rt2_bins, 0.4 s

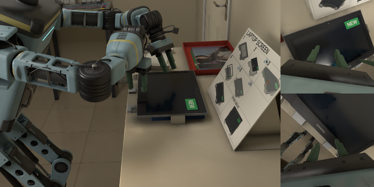R 491 -62 80, 1 0 -100, 87 -49 1, 50. L 623 51 106, 33 -33 -89, -59 -81 9, 50. Base. Camera 539 -1260 657, -3 89 -45, 100 1 -5

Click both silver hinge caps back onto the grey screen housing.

0 120 111 128 128 129 70 139 69 153 124 148 157 175 139 128 128 128
